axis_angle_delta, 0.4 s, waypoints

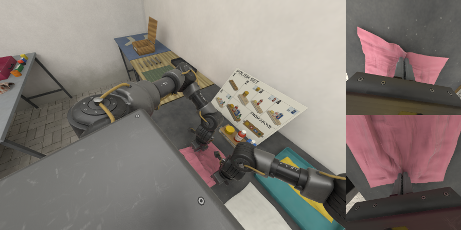R 362 10 14, 0 0 -100, 99 -15 0, 3. L 394 188 13, 0 0 -100, 99 -15 0, 2. Base. Camera 95 60 709, 39 49 -78, 79 -62 0

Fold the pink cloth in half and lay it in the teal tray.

right position: 0.1 -0.4 2.5; rotation: 0.53 -0.38 0.76 0.3; gripper: 0.1
left position: 0.0 0.0 2.4; rotation: -0.52 0.46 0.72 0.7; gripper: 0.3
base: 0.0 0.0 0.0
